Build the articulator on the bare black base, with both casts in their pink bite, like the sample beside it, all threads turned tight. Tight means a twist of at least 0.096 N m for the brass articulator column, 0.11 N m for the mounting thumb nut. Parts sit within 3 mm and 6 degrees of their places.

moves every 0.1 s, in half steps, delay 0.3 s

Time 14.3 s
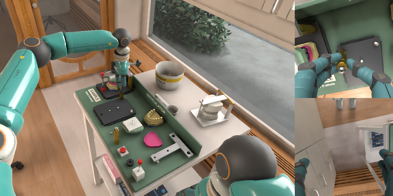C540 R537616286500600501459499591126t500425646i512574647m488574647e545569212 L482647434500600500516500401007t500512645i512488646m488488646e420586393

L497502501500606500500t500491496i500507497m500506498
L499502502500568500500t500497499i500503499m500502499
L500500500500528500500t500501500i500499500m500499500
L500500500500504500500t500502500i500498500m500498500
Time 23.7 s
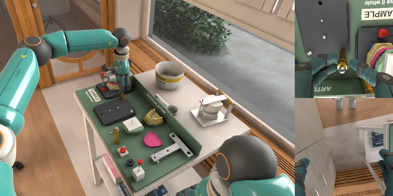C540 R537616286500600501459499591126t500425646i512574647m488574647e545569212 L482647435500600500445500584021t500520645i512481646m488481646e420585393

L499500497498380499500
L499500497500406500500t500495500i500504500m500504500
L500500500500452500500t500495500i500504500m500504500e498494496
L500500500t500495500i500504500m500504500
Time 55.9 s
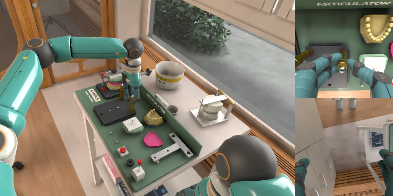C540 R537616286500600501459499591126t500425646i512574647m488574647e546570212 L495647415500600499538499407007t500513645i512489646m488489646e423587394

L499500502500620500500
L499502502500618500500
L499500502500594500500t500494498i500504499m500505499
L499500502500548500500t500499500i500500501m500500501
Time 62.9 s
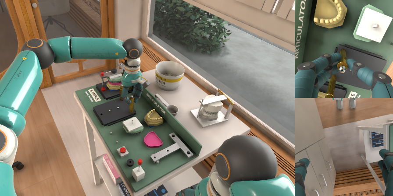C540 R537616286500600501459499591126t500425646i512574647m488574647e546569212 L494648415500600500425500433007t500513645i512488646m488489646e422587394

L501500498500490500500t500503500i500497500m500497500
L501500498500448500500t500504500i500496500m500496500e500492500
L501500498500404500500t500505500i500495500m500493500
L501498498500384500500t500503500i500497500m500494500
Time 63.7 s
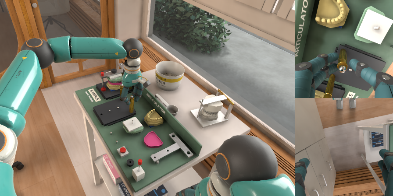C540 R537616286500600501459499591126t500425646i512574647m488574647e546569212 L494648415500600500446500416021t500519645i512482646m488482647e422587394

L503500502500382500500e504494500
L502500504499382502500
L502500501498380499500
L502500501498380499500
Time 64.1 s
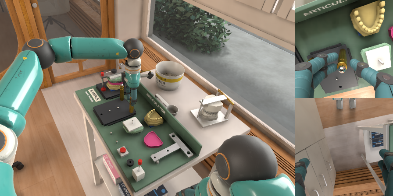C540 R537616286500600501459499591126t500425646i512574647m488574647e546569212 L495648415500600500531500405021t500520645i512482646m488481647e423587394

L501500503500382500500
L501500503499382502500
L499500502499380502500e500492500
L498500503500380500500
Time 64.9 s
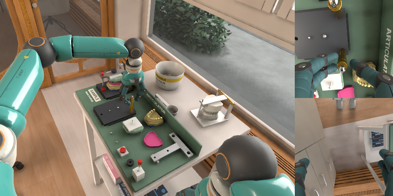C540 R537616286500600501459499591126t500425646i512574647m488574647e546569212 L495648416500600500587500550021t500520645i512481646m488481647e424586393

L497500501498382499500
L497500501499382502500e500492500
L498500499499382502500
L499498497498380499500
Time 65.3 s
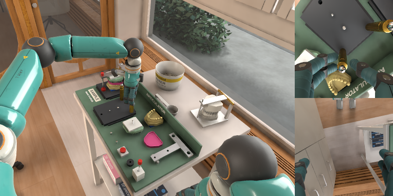C540 R537616286500600501459499591126t500425646i512574647m488574647e546569212 L495648416500600500515500599021t500520645i512481646m488481647e423586393

L498502496498380499500t500496500i500503500m500504500
L498500499500382500500i500504500m500505500
L499500497499390502500t500496500m500505500
L501500498500428500500t500496500i500504500m500505500
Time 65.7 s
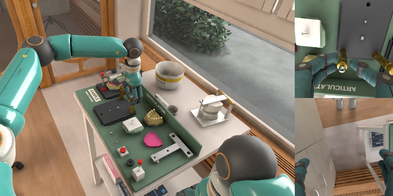C540 R537616286500600500459500591126t500425646i512574647m488574647e545569212 L494648416500600499433500574021t500520645i512481646m488481647e423585393

L500500500500470500500t500496500i500504500m500505500
Lt500501500i500504500m500505500
L500500500t500499500i500501500m500501500
Lt500494498i500503499m500504498
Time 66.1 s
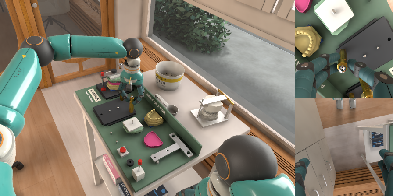C540 R537616286500600501459499591126t500425646i512574647m488574647e545569212 L494648416500600500400500510012t500515645i512485646m488486647e422585393

Lt500489495i500506497m500507496
Lt500487494i500509496m500510495
hold
L500500500500526500500
Re500498500 L502500501500574500500m500509497e501496498
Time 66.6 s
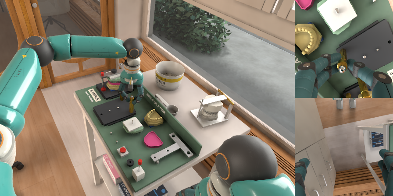C540 R537616286500600501459499591126t500425646i512574647m488574647e545569212 L494648416500600500400500507008t500513645i512487646m488488646e422585393

L502500501500608500500i500509497
L502500501501618498500
L502500501501618498500
L502500501500618500500
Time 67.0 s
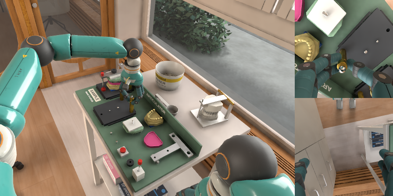C540 R537616286500600500459499591126t500425646i512574647m488574647e545569212 L494648416500600499409500541007t500513645i512488646m488489646e423584393

L503500502502620501500
L503500499502620501500
L503500499501620498500e503496502
Re503510502 L503500499500620500500
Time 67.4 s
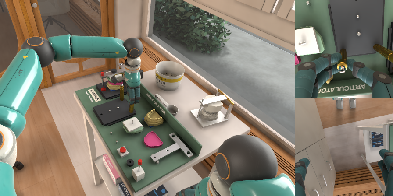C540 R537616286500600501459499591126t500425646i512574647m488574647e545569212 L494648416500600499474501597007t500513645i512488646m488489646e423585393

L503500499503620499500
L503500499503618499500
L501500498500618500500
L501500498500620500500
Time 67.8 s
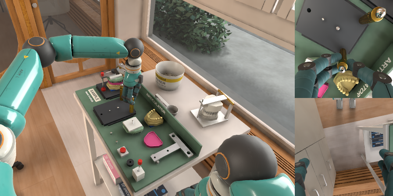C540 R537616286500600501459499591126t500425646i512574647m488574647e546569212 L495648416500600499559501580007t500513645i512488646m488489646e424585393

L501500498501620498500
L499502497501620498500
L499500497500618500500e496496500
L499500497502618501500t500490496i500508497m500508497
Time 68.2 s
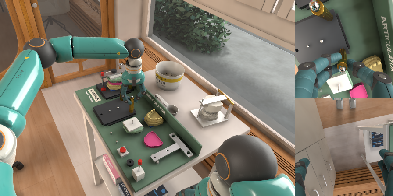C540 R537616286500600501459499591126t500425646i512574647m488574647e546570212 L495648415500600499600500504007t500513645i512488646m488489646e424587393

L498500499501620498500t500489495i500509496
L498500499501620498500t500493498i500506498m500506498
L498500499500620500500t500491497i500507497m500507497
L498502499500620500500t500492497i500506498m500506498
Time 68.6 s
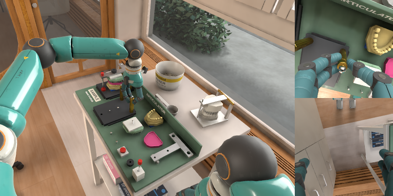C540 R537616286500600501459499591126t500425646i512574647m488574647e546570212 L495648415500600500566500425007t500513645i512488646m488489646e423586393

L498502499500618500500i500507497e497496501
L499500502500618500500t500490496i500508497m500507497
L499502502500620500500t500489495i500509496m500508496
L499502502501620498500t500490496i500508497m500507497
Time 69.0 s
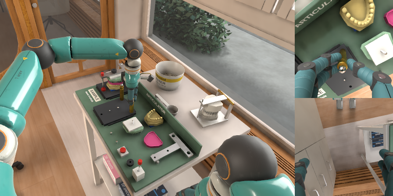C540 R537616286500600501459499591126t500425646i512574647m488574647e546570212 L494648415500600499483499401007t500513645i512488646m488489646e422587394

L499500502501594498500t500495498i500504499m500503499
L500500500500548500500t500501500i500500501m500500501
Lt500502500i500498500m500498500
Lt500503500i500497500m500497500
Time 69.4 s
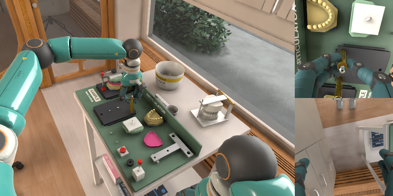C540 R537616286500600501459499591126t500425646i512574647m488574647e546570212 L494648415501600499414500449007t500513645i512488646m488489646e422587394

L501500498500472500500t500503500i500496500m500496500
L501498498500428500500t500505500i500495500m500494500
L501498498500400500500i500497500m500494500
L501500498500392500500i500498500m500497500e502492501
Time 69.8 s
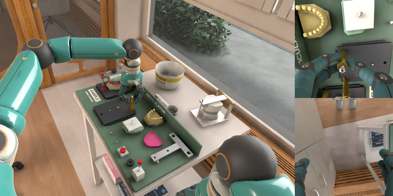C540 R537616286500600501459499591126t500425646i512574647m488574647e546570212 L494648415500600499409500458013t500516645i512485647m488486647e422588394

L503502499499390502500
L503500499498388499500
L502500501500388500500
L502498501500388500500
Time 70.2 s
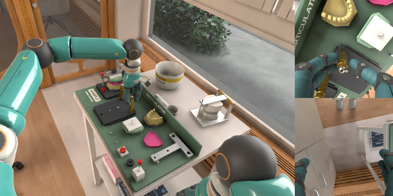C540 R537616286500600501459499591126t500425646i512574647m488574647e546570212 L494648415500600500461500408022t500520645i512482647m488481647e422587394

L502500501500388500500
L502500501498390499500
L502500501498390499500e504494500
L501500503499388502500
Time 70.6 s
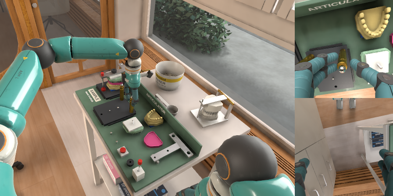C540 R537616286500600501459499591126t500425646i512574647m488574647e546570212 L495648415500600500542500409022t500520645i512481647m488481647e423587394

L501500503499388502500
L501504503500390500500
L501500503500390500500
L499498502500390500500
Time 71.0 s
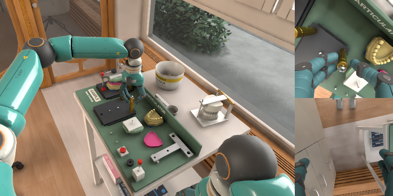C540 R537616286500600501459499591126t500425646i512574647m488574647e546570212 L495648415500600499595500470022t500520645i512481647m488481647e423586393

L499500502500388500500t500496500i500505500m500505500
L499500502498388499500e500492500
L499500502498412499500t500496500i500505500m500505500
L499498502500456500500t500496500i500505500m500505500
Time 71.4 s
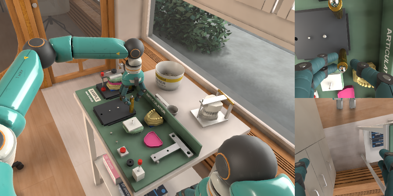C540 R537616286500600501459499591126t500425646i512574647m488574647e546570212 L495648416500600500587500550022t500520645i512481647m488481647e423586394

L500502500500486500500t500496500i500505500m500505500
Lt500496500i500506500m500501500
Lt500498499i500503499m500503499
Lt500493497i500506497m500506497
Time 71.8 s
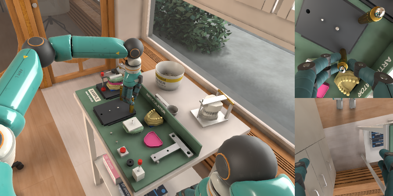C540 R537616286500600501459499591126t500425646i512574647m488574647e546570212 L495648416500600500551500586011t500515645i512487647m488487647e423585393

Lt500490495i500509495m500509496
L502500501500524500500t500486493i500512494m500512495
L503500499500566500500t500482491i500515493m500515493
L501500498502596501500t500482491i500516493
L502500497502606501500t500481491m500515493
L502500497500608500500
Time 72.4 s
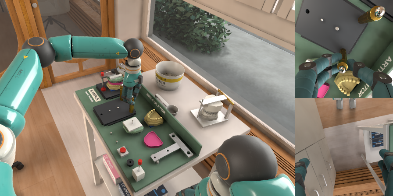C540 R537616286500600501459499591126t500425646i512574647m488574647e546570212 L495648416500600499557500582007t500513645i512489646m488489646e423586393

L501500498500608500500t500480490i500517492m500516493
L499500497501608498500t500478488i500519491m500518492e499496502
L499500497501608498500t500480490i500517492m500516493
L499498497500608500500t500483491i500515493m500514494
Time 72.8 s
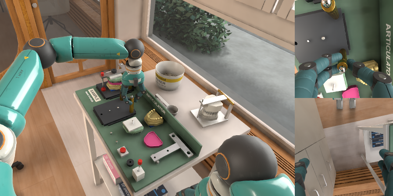C540 R537616286500600501459499591126t500425646i512574647m488574647e546570212 L495648416500600499598500521006t500512644i512489646m488489646e424587394

L499500497500608500500
L499500497500608500500
L498498499501606498500
L498498499501600498500
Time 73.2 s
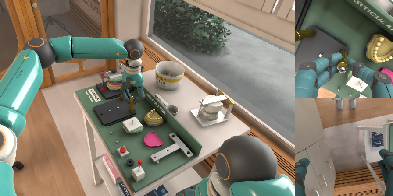C540 R537616286500600501459499591126t500425646i512574647m488574647e546570212 L495648415500600499583500444006t500512644i512489646m488489646e423587394

L498498499500588500500e497492501
L498498499500578500500t500482491i500517493m500514494
L500498500500574500500t500479489i500519491m500515493
L500498500500558500500t500477488i500521490m500517492
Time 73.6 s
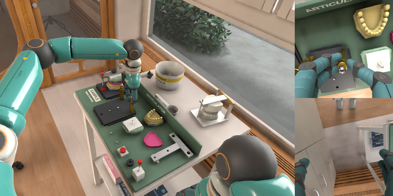C540 R537616286500600501459499591126t500425646i512574647m488574647e546570212 L494649415500600500520500402006t500512644i512489646m488490646e422587394

L501498498500530500500t500476486i500522489
Li500523489
hold
hold
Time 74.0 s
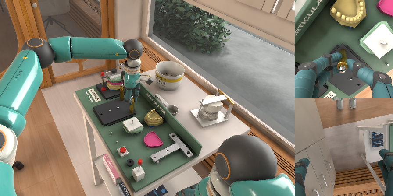C540 R537616286500600501459500591126t500425646i512574647m488574647e546570212 L494649415500600499469499405005t500512644i512488646m488492645e422587394

L503498499500498500500t500487494i500512495m500508496
Lt500501500i500501500m500501500
Lt500502500i500499500m500498500
L504498498498502499500t500502500i500498500m500497500
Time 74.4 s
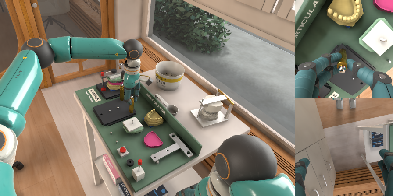C540 R537616286500600501459500591126t500425646i512574647m488574647e546570212 L494649415500600500465500406005t500512644i512488646m488492645e422587394

L504498498498500499500t500503500i500497500m500496500
L503496499t500505500i500495499m500491500
L503480499500496500500t500504501i500495500m500490501
L501460498500494500500t500502501i500497500m500492501
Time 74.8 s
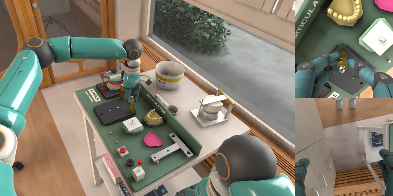C540 R537616286500600501459500591126t500425646i512574647m488574647e546570212 L494648415500600499465499406010t500515644i512485647m488490646e422587394

L499450495500484500500i500499500m500497500
L497452486502468501500i500501500m500501500
L497466463502442501500m500501500
L496486441502420501500t500501500
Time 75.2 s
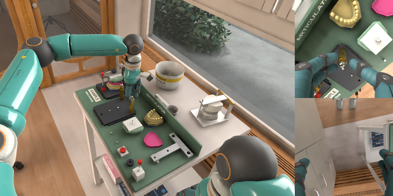C540 R537616286500600501459499591126t500425646i512574647m488574647e546570212 L494642415500600499468499405021t500519645i512481647m488481646e422586393

L495504427502408501500
L495514422502402501500
L493522423502400501500
L493524426502400501500
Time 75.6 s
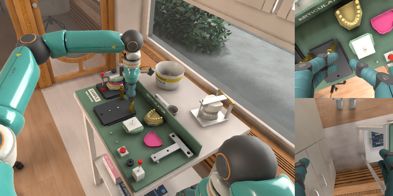C540 R537616286500600501459499591126t500425646i512574647m488574647e546570212 L493637405500600501515501401021t500519645i512482646m488481646e420583393

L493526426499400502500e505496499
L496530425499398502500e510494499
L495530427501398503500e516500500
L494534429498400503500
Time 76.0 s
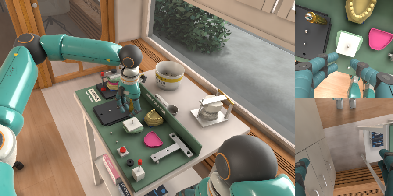C540 R537616286500600501459499591126t500425646i512574647m488574647e546570212 L492641389498600502578503437021t500520645i512482646m488481646e418583393

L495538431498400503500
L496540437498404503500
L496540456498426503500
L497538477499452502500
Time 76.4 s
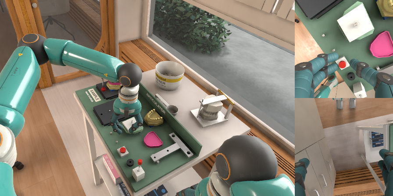C540 R537616286500600501459499591126t500425646i512574647m488574647e546570212 L491648373495600499600505507021t500520645i512482646m488481646e421583393

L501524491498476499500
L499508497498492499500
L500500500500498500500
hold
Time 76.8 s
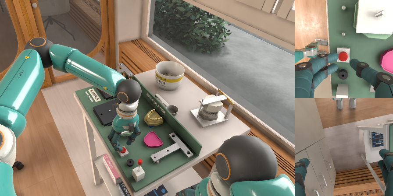C540 R537616286500600501459499591126t500425646i512574647m488574647e546570212 L490657364494600496585507552021t500520645i512482646m488481646e425586393

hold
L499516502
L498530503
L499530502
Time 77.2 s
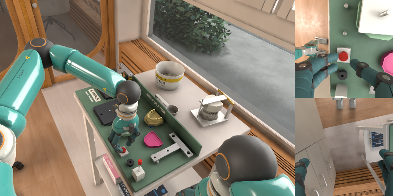C540 R537616286500600501459499591126t500425646i512574647m488574647e546570212 L490657364494600496584507554021t500520645i512482646m488481646e425586393

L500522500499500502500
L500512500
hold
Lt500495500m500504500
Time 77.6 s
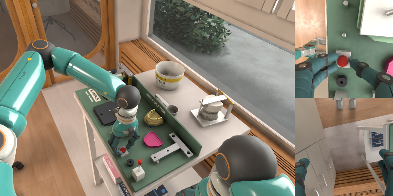C540 R537616286500600501459499591126t500425646i512574647m488574647e546570212 L490662364494600496584507554021t500520645i512482646m488481646e425588394

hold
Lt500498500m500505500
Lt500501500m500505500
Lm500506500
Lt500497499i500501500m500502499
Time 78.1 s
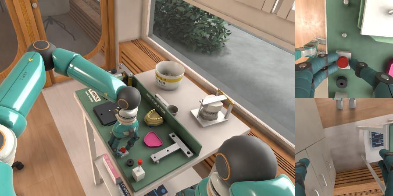C540 R537616286500600501459499591126t500425646i512574647m488574647e546570212 L490663364493600495584508553019t500518646i512482646m488482647e426588394

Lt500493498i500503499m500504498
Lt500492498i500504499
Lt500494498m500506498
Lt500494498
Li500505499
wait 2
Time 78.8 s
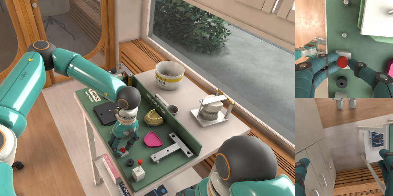C540 R537616286500600501459499591126t500425646i512574647m488574647e546570212 L490663364493600495584508553016t500516645i512482646m488482647e426588394

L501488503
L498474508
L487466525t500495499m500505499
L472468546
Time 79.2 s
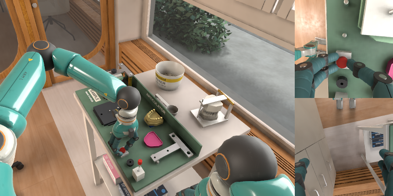C540 R537616286500600501459499591126t500425646i512574647m488574647e546570212 L490663364493600495584508553013t500513644i512482647m488482647e426588394

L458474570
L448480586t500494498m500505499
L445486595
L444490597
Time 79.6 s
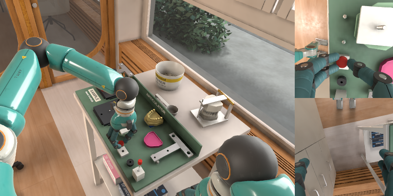C540 R537616286500600501459499591126t500425646i512574647m488574647e546570212 L487657370494600495584508554013t500514645i512484646m488484647e420585393

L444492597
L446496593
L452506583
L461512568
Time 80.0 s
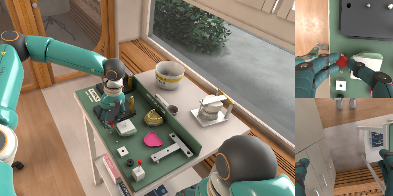C540 R537616286500600501459499591126t500425646i512574647m488574647e546570212 L475653389494600495584508554013t500514645i512484646m488484647e405580390

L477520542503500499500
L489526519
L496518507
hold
